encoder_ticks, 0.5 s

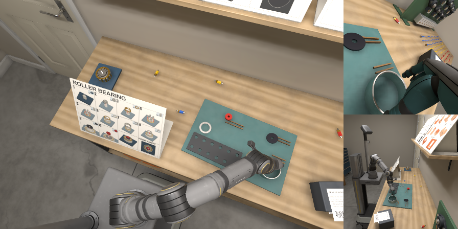R joints 64 38 19 81 -42 33 47, 409 -462 954, 0 0 -100, 35 -94 0, 60, tips 13 -10 103, 13 87 104, 5 37 62. Torso joints 545. Base. Camera 170 -179 1871, 32 18 -93, 35 -93 -5
2772,2481,2259,2964,1572,2425,2578,60,13,-10,103,13,87,104,5,37,62,545,0,0,2048

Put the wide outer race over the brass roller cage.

2778,2488,2258,2962,1567,2417,2578,63,13,-13,102,14,92,102,5,38,66,545,0,0,2048
